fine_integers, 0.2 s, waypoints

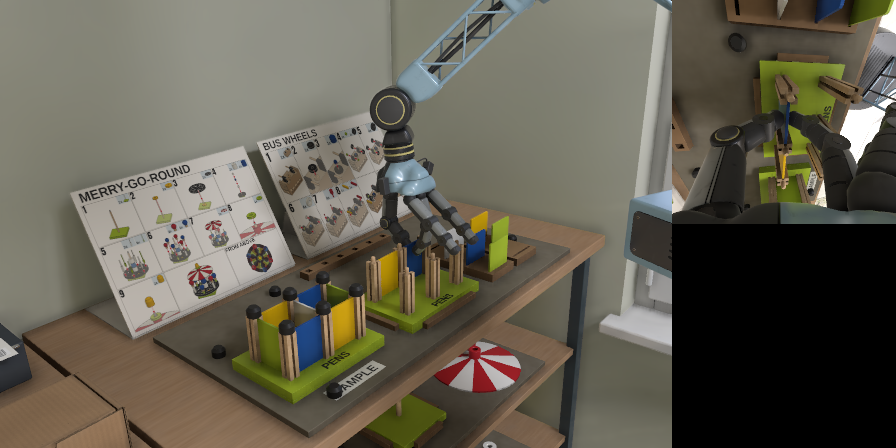R 689 244 108, -14 -5 -99, -91 -38 15, 1, tips 0 -11 175, 30 126 155, 0 13 178, -30 126 156. Camera -377 849 627, 86 -36 -36, -40 -91 -5
68904,24425,10777,25124,-16723,-1286,121,0,-1149,17466,3034,12649,15519,0,1303,17841,-3034,12607,15571

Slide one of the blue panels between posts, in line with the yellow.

68902,24431,10759,25126,-16722,-1287,303,0,-1371,17364,3034,12583,15503,0,1451,17749,-3034,12632,15547
